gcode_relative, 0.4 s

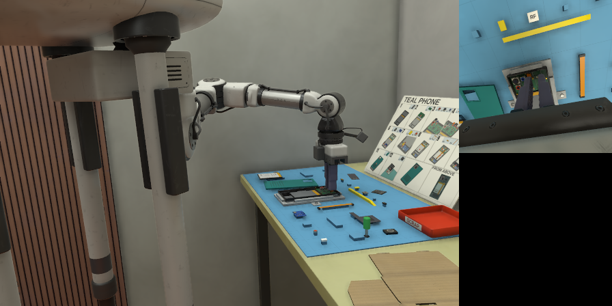R 658 -162 36, 1 0 -100, -61 -79 -1, 11. Base. Camera -228 -652 346, 69 69 -20, 70 -72 -6

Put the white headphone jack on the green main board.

G91 G1 X-69.7 Y-34.6 Z10.6 A0.0 B-0.1 C-23.2 S20.2
